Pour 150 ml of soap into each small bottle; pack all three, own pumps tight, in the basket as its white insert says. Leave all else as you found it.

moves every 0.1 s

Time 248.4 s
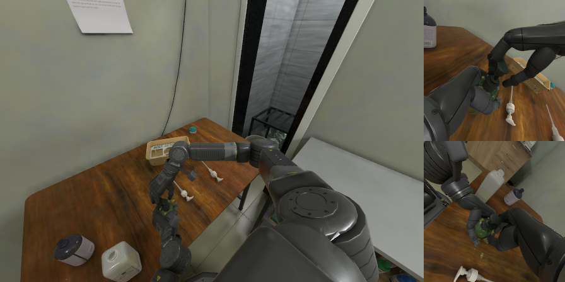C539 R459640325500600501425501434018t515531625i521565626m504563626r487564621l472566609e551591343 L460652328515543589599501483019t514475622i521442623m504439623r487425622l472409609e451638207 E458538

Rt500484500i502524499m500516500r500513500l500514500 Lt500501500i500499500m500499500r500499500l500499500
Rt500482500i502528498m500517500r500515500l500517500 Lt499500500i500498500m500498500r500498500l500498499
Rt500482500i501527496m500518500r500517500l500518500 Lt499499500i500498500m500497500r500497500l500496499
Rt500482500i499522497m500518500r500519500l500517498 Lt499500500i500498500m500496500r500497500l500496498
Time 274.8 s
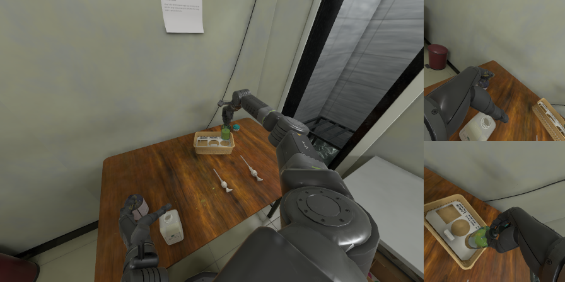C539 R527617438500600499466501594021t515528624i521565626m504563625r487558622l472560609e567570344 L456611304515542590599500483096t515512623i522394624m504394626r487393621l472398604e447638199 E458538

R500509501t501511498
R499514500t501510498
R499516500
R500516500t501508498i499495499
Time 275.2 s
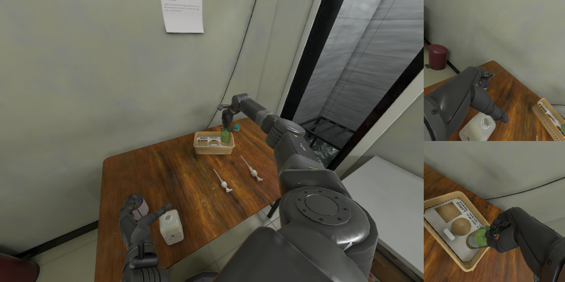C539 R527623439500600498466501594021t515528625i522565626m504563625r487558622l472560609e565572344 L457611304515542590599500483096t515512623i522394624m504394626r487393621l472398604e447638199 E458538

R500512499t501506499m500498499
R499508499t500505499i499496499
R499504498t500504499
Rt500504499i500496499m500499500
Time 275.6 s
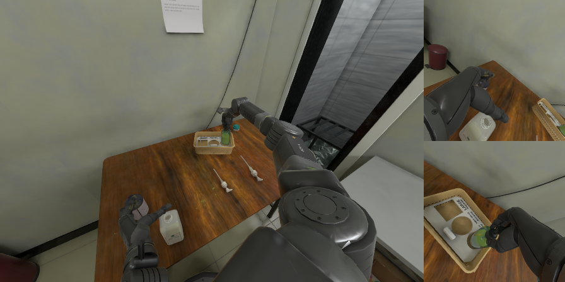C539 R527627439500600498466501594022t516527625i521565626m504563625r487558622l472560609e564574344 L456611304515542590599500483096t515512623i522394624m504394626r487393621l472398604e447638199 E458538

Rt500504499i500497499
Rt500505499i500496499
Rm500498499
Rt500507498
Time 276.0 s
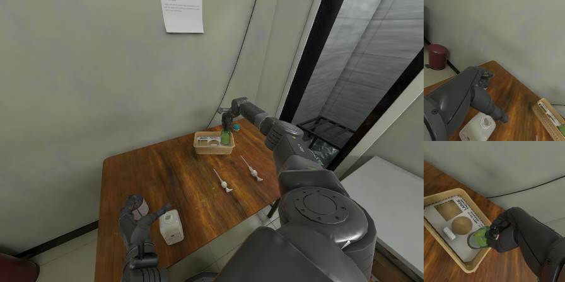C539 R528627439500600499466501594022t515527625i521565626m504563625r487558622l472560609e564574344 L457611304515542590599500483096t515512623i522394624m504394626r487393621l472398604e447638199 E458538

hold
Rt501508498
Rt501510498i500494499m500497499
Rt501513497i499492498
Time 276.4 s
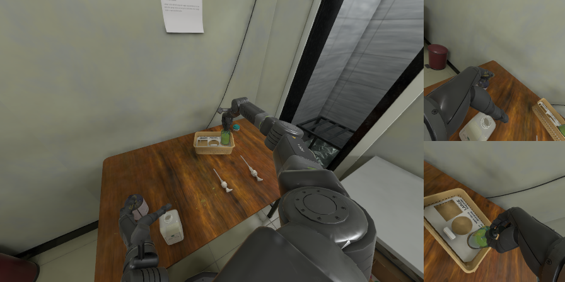C539 R528627439500600499466501594021t515528624i521565626m504563625r487558622l472560609e565574344 L457611304515542590599500483096t515512623i522394624m504394626r487393621l472398604e447638199 E458538

hold
Rt501510498i499493498
Rt501509498
Rt500507498i500494498
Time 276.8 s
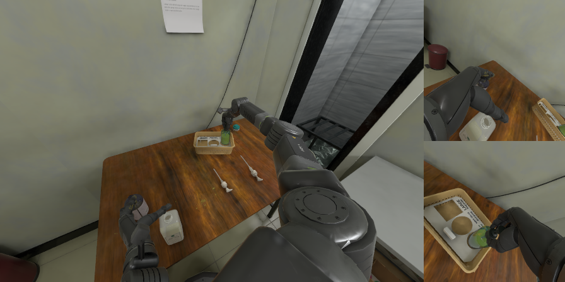C539 R528627439500600499466501594021t515528625i521565626m504563625r487558622l472560609e565574344 L457611304515542590599500483096t515512623i522394624m504394626r487393621l472398604e447638199 E458538

Rt500506498i500495498m500498499
Rt500505499i500496499
Rt501508498i500495499
Rt501512497i500493498m501497499
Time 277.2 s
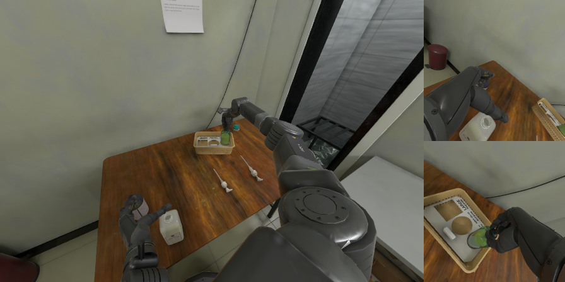C539 R528627439500600499466501594022t515528624i521565626m504563625r487558622l472560609e565574344 L457611304515542590599500483096t515512623i522394624m504394626r487393621l472398604e447638199 E458538

Rt501516496i499491498m501496499
hold
Rt501514497
Rt501511497
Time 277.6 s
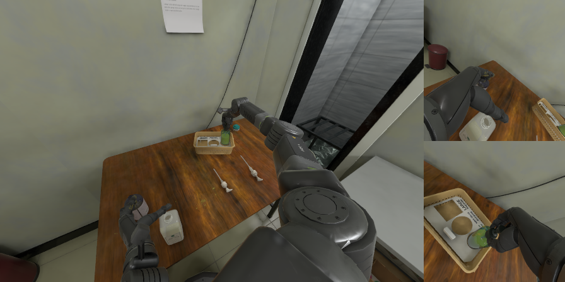C539 R528627439500600499466501594021t515529624i521566626m504564626r487558622l472560609e565574344 L457611304515542590599500483096t515512623i522394624m504394626r487393621l472398604e447638199 E458538

Rt501508498i500492498m500496498
Rt500505499i500494499m500497499
R499499499t500504499i500495499
R499500499i499496499m500498499
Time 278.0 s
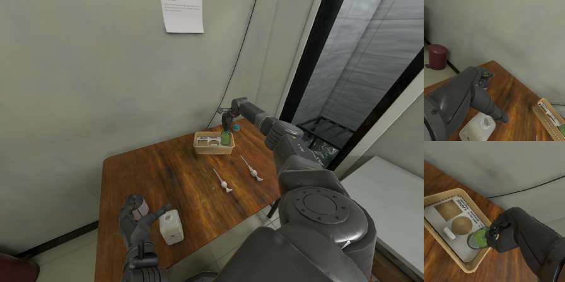C539 R527627439500600499466501594022t515527625i521565626m504563625r487558622l472560609e564574344 L457611304515542590599500483096t515512623i522394624m504394626r487393621l472398604e447638199 E458538

R499502499t500504499
R499503499i500497499
R499504499t500504499m500499500
R500505499
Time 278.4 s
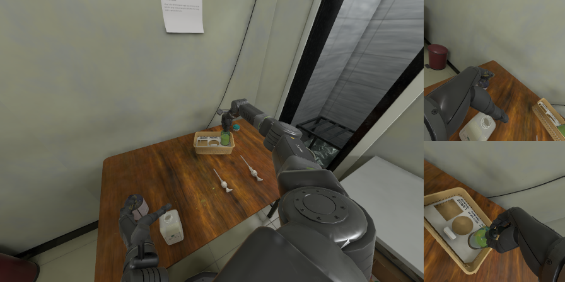C539 R527629439500600499466501594023t515527625i521565626m504563625r487558622l472560609e564575344 L457611304515542590599500483096t515512623i522394624m504394626r487393621l472398604e447638199 E458538

R500505499t500506499
R500503499
R499501499t501505499
R499500499
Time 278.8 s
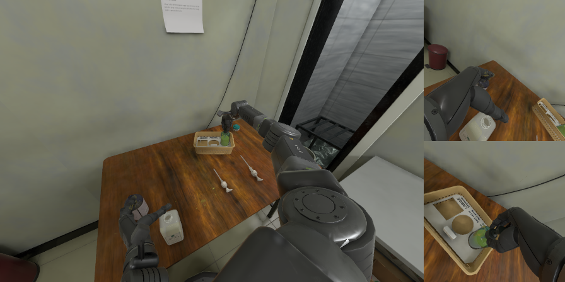C539 R527631439500600499466501594022t515527625i522565626m504564626r487558622l472560609e563576344 L457611304515542590599500483096t515512623i522394624m504394626r487393621l472398604e447638199 E458538

Rt501504499
hold
Rt500504499
hold
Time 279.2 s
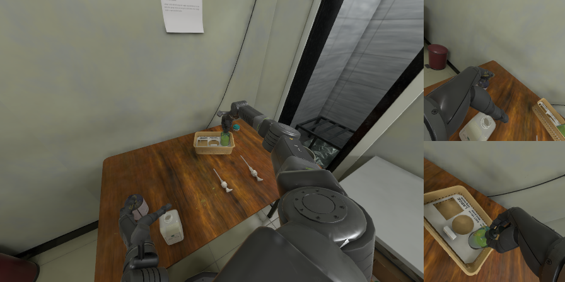C539 R527631439500600499466501594022t515527625i522565626m504564626r487558622l472560609e563576344 L457611304515542590599500483096t515512623i522394624m504394626r487393621l472398604e447638199 E458538

Rt500505499
Rt500506499i499496499m500498499
R500499499
R500502499
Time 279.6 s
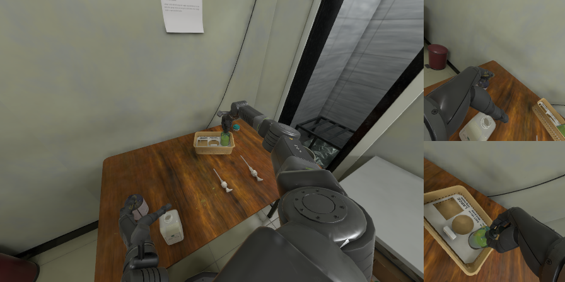C539 R527632439500600499466501594022t515527625i521565626m504563625r487558622l472560609e563576344 L457611304515542590599500483096t515512623i522394624m504394626r487393621l472398604e447638199 E458538

R499505498
R499507498
R499508498
R500509499t500505499
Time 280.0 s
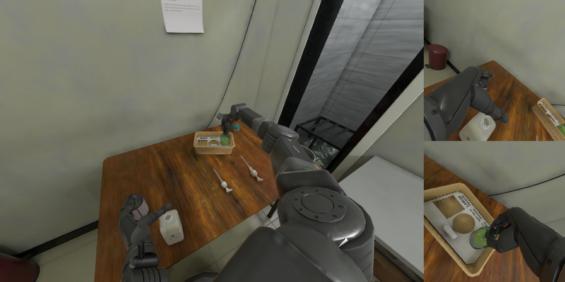C539 R527635439500600499466501594022t515527625i521565626m504563625r487558622l472560609e562577344 L457611304515542590599500483096t515512623i522394624m504394626r487393621l472398604e447638199 E458538

R500508499
R500506499
hold
R499501498
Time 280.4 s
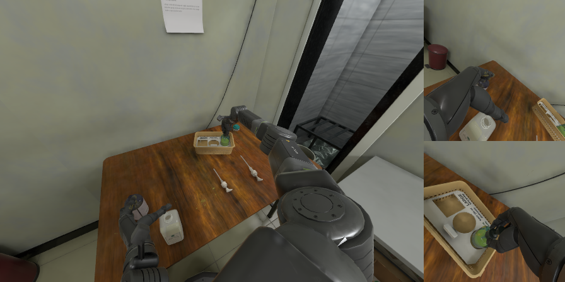C539 R527638439500600499466501594022t515527625i521565626m504563625r487558622l472560609e561578344 L457611304515542590599500483096t515512623i522394624m504394626r487393621l472398604e447638199 E458538

Rt501506499
hold
Rt501507499i500496499
hold
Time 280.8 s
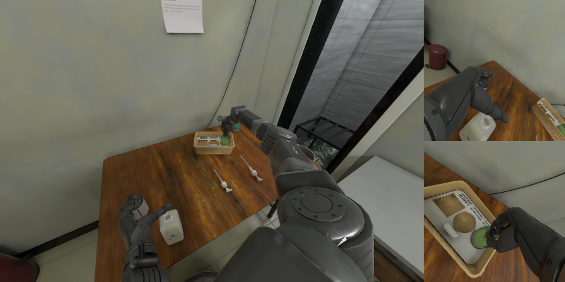C539 R527638439500600499466501594022t515527625i521564626m504563625r487558622l472560609e561579344 L457611304515542590599500483096t515512623i522394624m504394626r487393621l472398604e447638199 E458538

hold
hold
Rt500506499i500497499
Rt500505499m500499500
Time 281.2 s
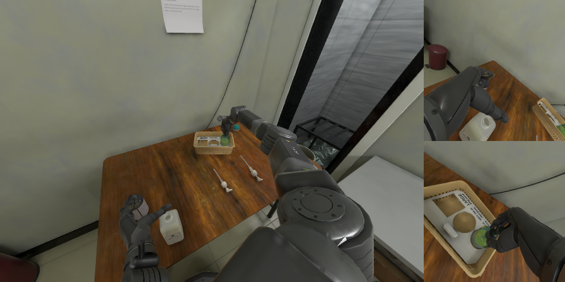C539 R527638439500600499466501594022t515527625i521564626m504563625r487558622l472560609e561579344 L457611304515542590599500483096t515512623i522394624m504394626r487393621l472398604e447638199 E458538

R499501499t500504499i500498499
Rt500502500i500499500
Rt501500500i500501500m500501500
Rt500499500r500501500l500501500
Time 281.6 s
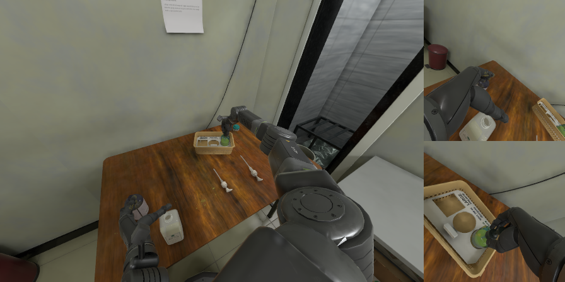C539 R527638439500600499466501594024t515525625i521565626m504563625r487558622l472560609e561579344 L457611304515542590599500483096t515512623i522394624m504394626r487393621l472398604e447638199 E458538

Rt500499500i500502500m500503500r500503500l500503500
Rt500498500i500503500m500503500r500504500l500504500
Rt500496500i500505500m500505500r500506500l500506500
Rt500492499i500509500m500510500r500515500l499514500
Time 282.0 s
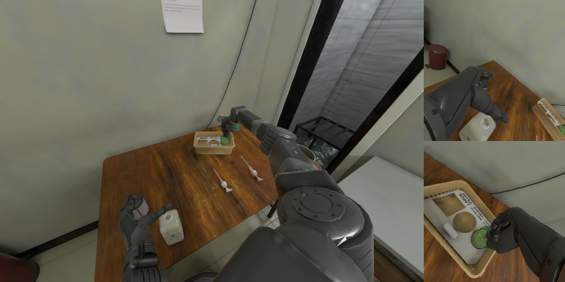C539 R527638439500600499466501594031t515522625i521569626m504568625r487564622l472566609e561579344 L457611304515542590599500483096t515512623i522394624m504394626r487393621l472398604e447638199 E458538

Rt500491499i500511500m500512500r500516500l500514500
Ri500508500r500513500l501513500
Rt500497500
hold
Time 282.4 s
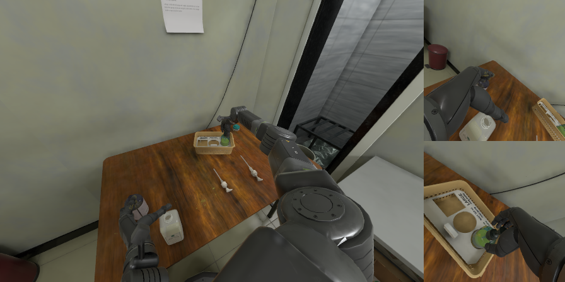C539 R527638439500600499466501594049t515515624i521579626m504578625r487579622l473581610e561579344 L457611304515542590599500483096t515512623i522394624m504394626r487393621l472398604e447638199 E458538

hold
hold
hold
hold
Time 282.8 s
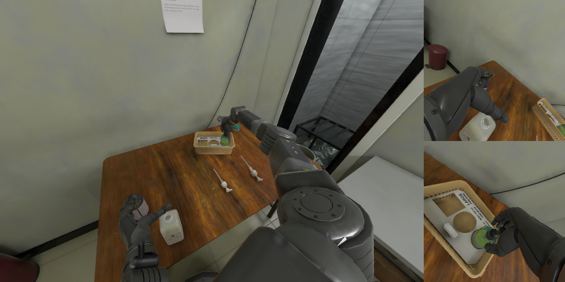C539 R527638439500600499466501594049t515515624i521579626m504579625r487579622l473581610e561579344 L457611304515542590599500483096t515512623i522394624m504394626r487393621l472398604e447638199 E458538

hold
R499497499
R499496499
R499491499
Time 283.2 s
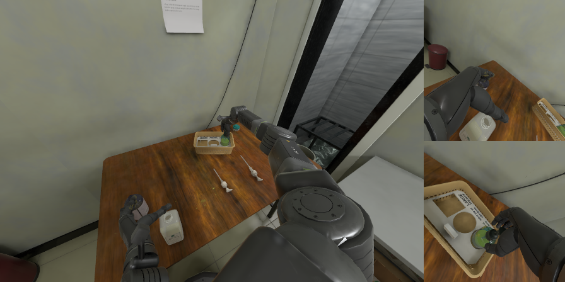C539 R527638439500600499466501594049t515515624i521579626m504579625r487579622l473581610e561579344 L457611304515542590599500483096t515512623i522394624m504394626r487393621l472398604e447638199 E458538

R500486499
R500477499e506488501
R500471499
R499469499
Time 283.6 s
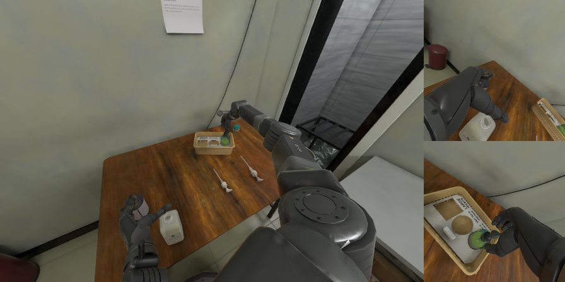C539 R527629439500600499466501594049t515515624i521579626m504579625r487579622l473581610e563575344 L457611304515542590599500483096t515512623i522394624m504394626r487393621l472398604e447638199 E458538

R499473498
R500478499
R500484499
R499491499
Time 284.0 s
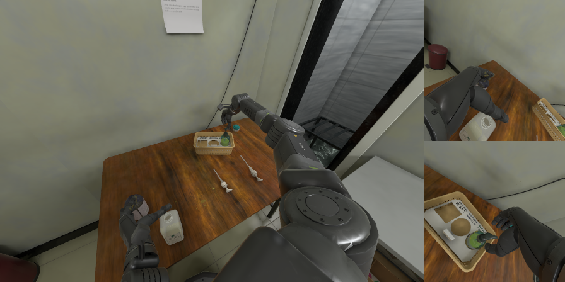C539 R527621439500600499466501594049t515515624i521579626m504579625r487579622l473581610e565572345 L457611304515542590599500483096t515512623i522394624m504394626r487393621l472398604e447638199 E458538

hold
hold
hold
hold
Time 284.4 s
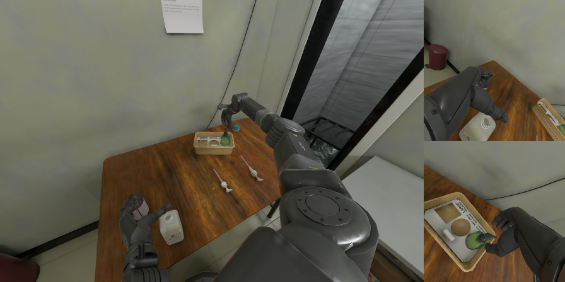C539 R527621439500600499466501594049t515515624i521579626m504579625r487579622l473581610e565572345 L456611304515542590599500483096t515512623i522394624m504394626r487393621l472398604e447638199 E458538

hold
Rt500496501i499506501m500492497r500496499l500499500
Rt500486501i497516501m501478484r501479490l502488498
Rt500478500i495523499m502469466r502464470l505467486
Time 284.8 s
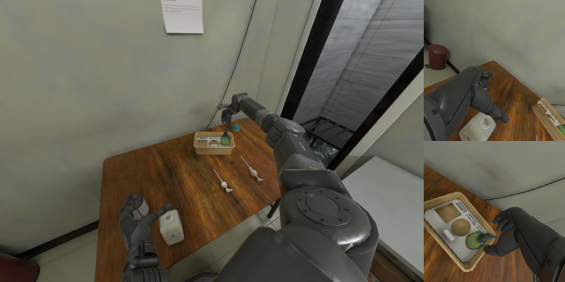C539 R527621439500600499466501594055t515506626i519590627m504562615r488565616l474573609e565572345 L456611304515542590599500483096t515512623i522394624m504394626r487393621l472398604e447638199 E458538

Rt500478498i495520497m502476459r503467454l506459464
Rm502487470r502483457l503474457
Rl501491468
Rm500498493l500500485
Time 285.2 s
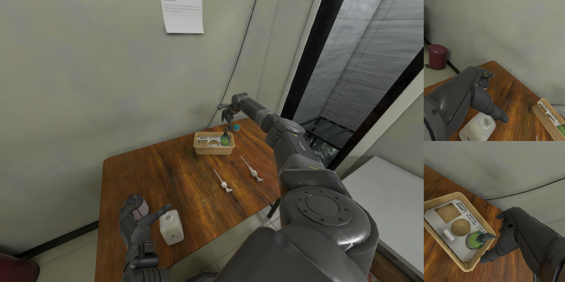C539 R527621439500600499466501594071t515488623i515605624m506543578r490540568l478538564e565572345 L456611304515542590599500483096t515512623i522394624m504394626r487393621l472398604e447638199 E458538

Rm500500495r500501497l501500497
Rl501500498
Rl501500498e498505500
Re496510499
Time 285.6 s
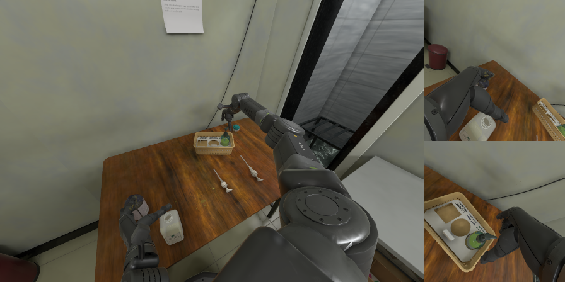C539 R527621439500600499466501594072t515488623i515606624m506543574r490541566l479538561e565572345 L457611304515542590599500483096t515512623i522394624m504394626r487393621l472398604e447638199 E458538

Re494513499
Rl500501499e493513499
Re493513499
Re492512499
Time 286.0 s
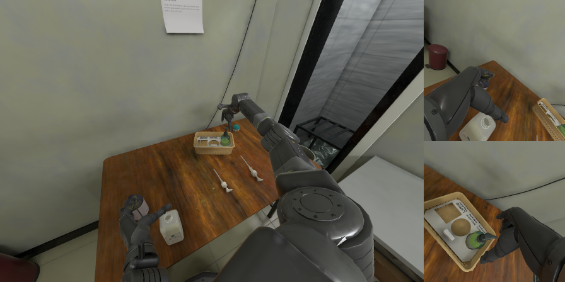C539 R527621439500600499466501594072t515488623i515606624m506543574r490541566l479539560e562577344 L457611304515542590599500483096t515512623i522394624m504394626r487393621l472398604e447638199 E458538

Re491512499
Re490511499
Re489512499
R499498499e488511499
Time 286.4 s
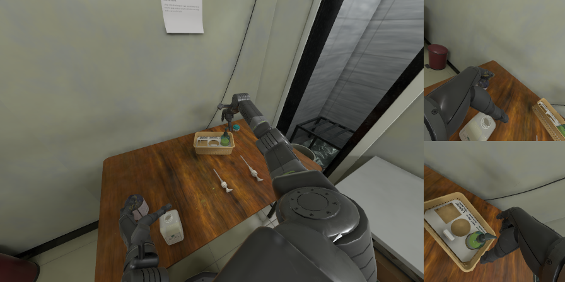C539 R527621439500600499466501594072t515488623i515606624m506543574r490541566l479539560e559582344 L456611304515542590599500483096t515512623i522394624m504394626r487393621l472398604e447638199 E458538

Re488510499
hold
hold
hold
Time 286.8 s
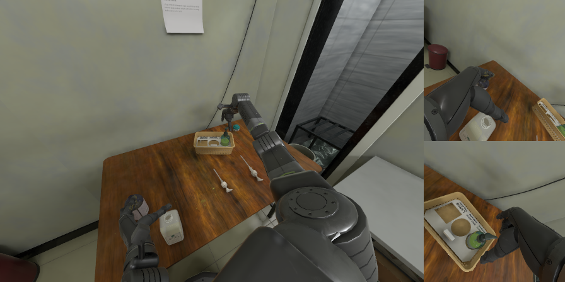C539 R527621439500600499466501594072t515488623i515606624m506543574r490541566l479539560e556585343 L457611304515542590599500483096t515512623i522394624m504394626r487393621l472398604e447638199 E458538

hold
R500498496500498500500t500509501i500496501
R499498492500495499500t500515502i500491502
R499498486499491499500t500516501i500489501
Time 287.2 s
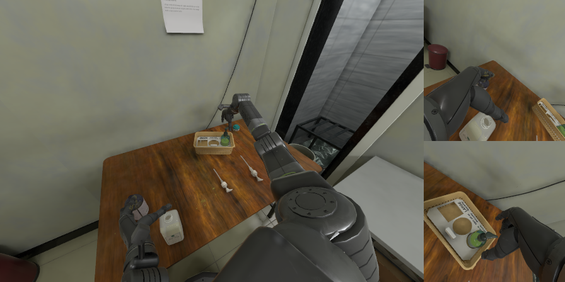C539 R527621437501600499462502592057t515499624i515599625m506543574r490541566l479539560e557585343 L457611304515542590599500483096t515512623i522394624m504394626r487393621l472398604e447638199 E458538

R498498481498488499500t500513500i500487500
R498497475498484499500t500511500i500489500
R497497472498482499500t500506500i500489500
R498497470498481499500t500504500i500494500
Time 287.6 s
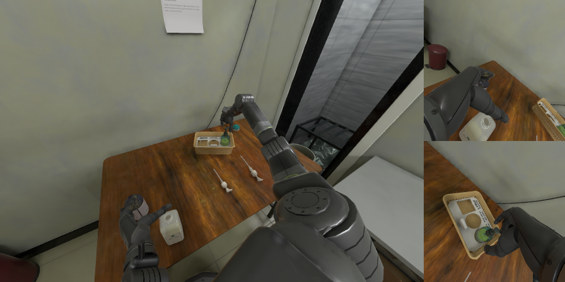C539 R527620428503600497442505581038t515511624i515584625m506543574r490541566l479539560e564588340 L457611304515542590599500483096t515512623i522394624m504394626r487393621l472398604e447638199 E458538

R497498470497480499500i500496500
R497499469497480499500t500512499i500490499m500500499r500500499l500500499
R496500468498481499500t500501500i500499500m500500501r500499500l500499500
R497504464499481499500m500500501l500499500
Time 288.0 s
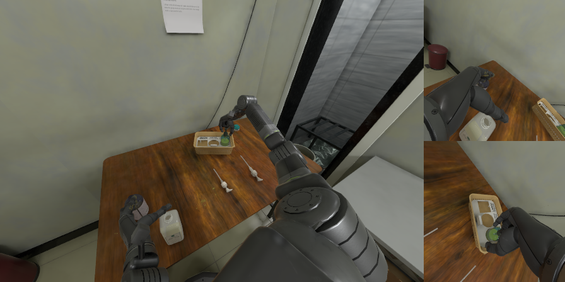C539 R526621415506600495423508563029t515516624i515578625m506543574r490540566l479539559e571591336 L457611304515542590599500483096t515512623i522394624m504394626r487393621l472398604e447638199 E458538

R497507461499480500500
R497511458500480501500l500501500e521514482
R496513456500481502500
R496516454501481502500t500499500r500501500
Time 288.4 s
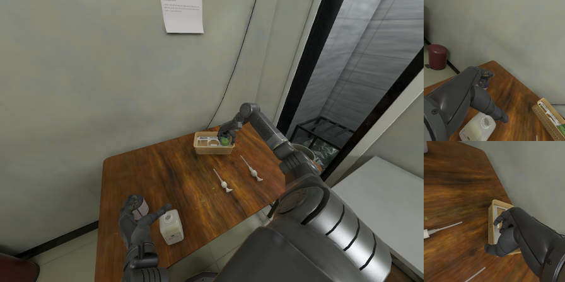C539 R525625398506600498408506540035t515513624i515581625m506543575r490540566l478539559e580596329 L457611304515542590599500483096t515512623i522394624m504394626r487393621l472398604e447638199 E458538

R496515455501481502500
R496516453502481502500
R496516452503481502500
R497517451504481502500
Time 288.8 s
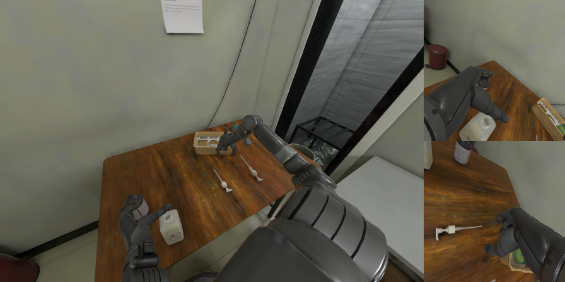C539 R523632380503600504401502514035t515512624i515581625m506543575r490541566l478539560e588601319 L457611304515542590599500483096t515512623i522394624m504394626r487393621l472398604e447638199 E458538

R497517452505481503500
R496517456505482503500
R497517462506482503500
R498517472507483502500
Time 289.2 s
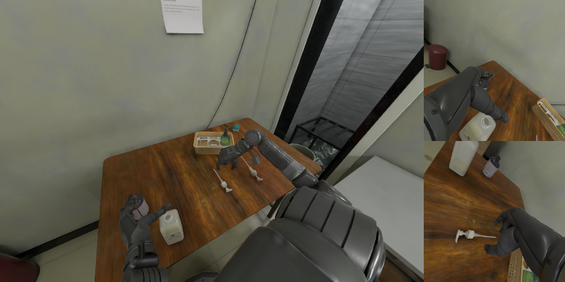C539 R522639363497599512401498488035t515512624i515581625m506543575r490541566l478539560e594607307 L457611305515542590599500483096t515512623i522394624m504394626r487393621l472398604e447638200 E458538

R498518481507483502500
R498518489508483502500
R499517493509483502500
R500515495508485501500
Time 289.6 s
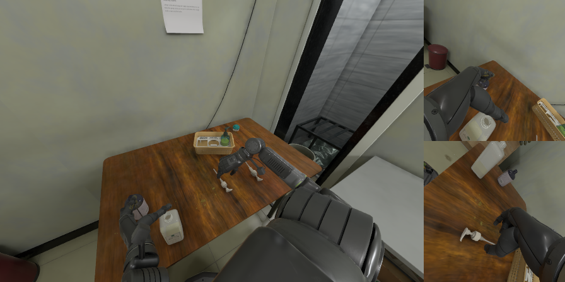C539 R522646359490597523406498465035t515512624i515581625m506543575r490541566l478539560e595609301 L457611305515542590599500483096t515512623i522394624m504394626r487393621l472398604e447638200 E458538

R499513496507487501500
R499509498505491501500
R499506499503494501500
hold
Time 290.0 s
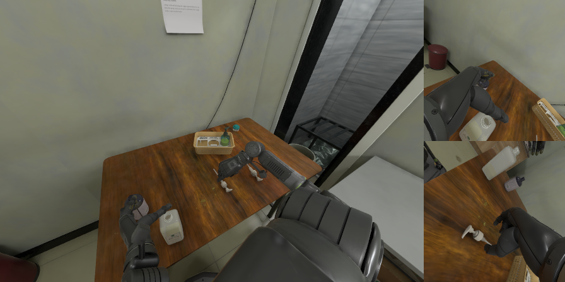C539 R522650359486595527411500454035t515512624i515581625m506543575r490541566l478539560e595610300 L457611305515542590599500483096t515512623i522394624m504394626r487393621l472398604e447638200 E458538

R499501499
hold
hold
hold
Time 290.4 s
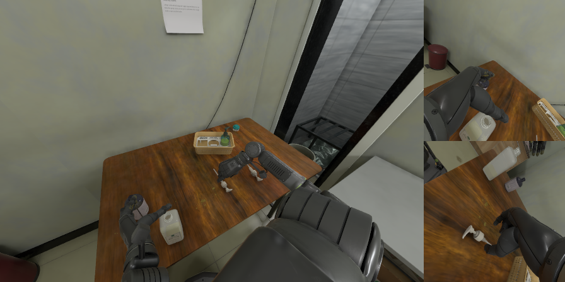C539 R522650358486595527411500454035t515512624i515581625m506543575r490541566l478539560e595610300 L457611305515542590599500483096t515512623i522394624m504394626r487393621l472398604e447638200 E458538

hold
hold
R498500502
hold
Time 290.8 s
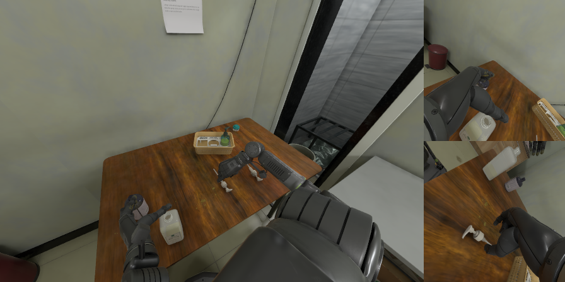C539 R522650358486595527411500454035t515512624i515581625m506543575r490541566l478539560e595610300 L457611305515542590599500483096t515512623i522394624m504394626r487393621l472398604e447638200 E458538

hold
hold
hold
hold
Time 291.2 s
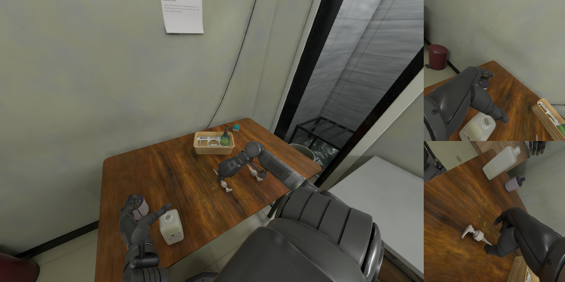C539 R522650359486595527411500454035t515512624i515581625m506543575r490541566l478539560e595610300 L457611305515542590599500483096t515512623i522394624m504394626r487393621l472398604e447638200 E458538

hold
hold
hold
hold
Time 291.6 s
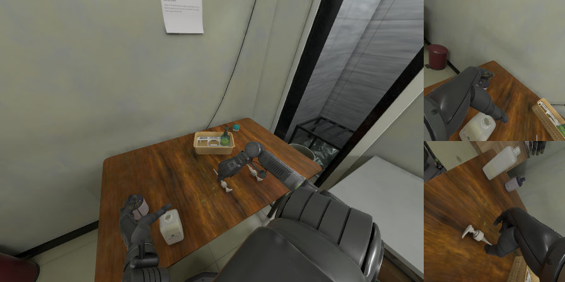C539 R522650359486595527411500454035t515512624i515581625m506543575r490541566l478539560e595610300 L457611305515542590599500483096t515512623i522394624m504394626r487393621l472398604e447638200 E458538

hold
hold
hold
R499503500
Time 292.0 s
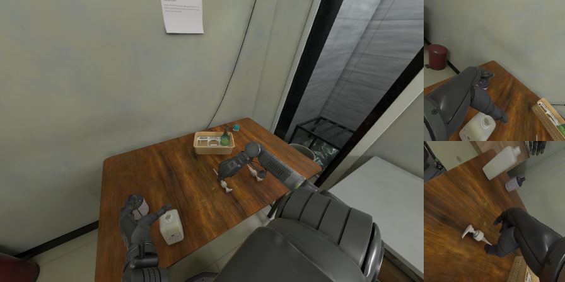C539 R522650359486595527411500454035t515512624i515581625m506543575r490541566l478539560e595610300 L457611305515542590599500483096t515512623i522394624m504394626r487393621l472398604e447638200 E458538

R499507501501500500500
R499512501
R499516501t500503500i500497500
R499521501i500498500m500500499
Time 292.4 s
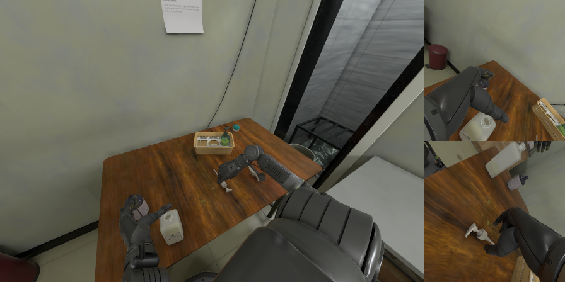C539 R522656359486595528411500455033t515513624i515580625m506543575r490541566l478539560e594612299 L457611305515542590599500483096t515512623i522394624m504394626r487393621l472398604e447638200 E458538

R499523502500500499500t500510499i500491499m500500498r500500498l500500499
R499520501t500503500i500497500m500500499r500499500l501500500
R499516501t500507499i500492499r500500499l501500499
R499511500t500498500i500501500m500500501r500500501l500500501
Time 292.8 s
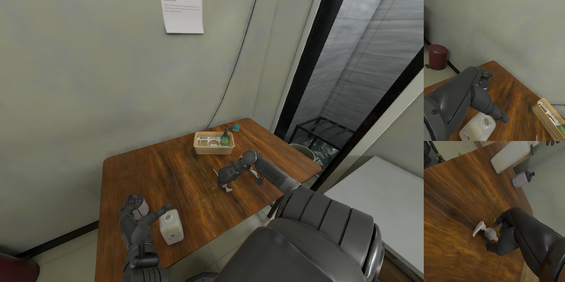C539 R522664360486595528411500454023t515520624i515573625m506543573r490540565l479539559e592614298 L457611305515542590599500483096t515512623i522394624m504394626r487393621l472398604e447638200 E458538

R499507500
hold
hold
hold
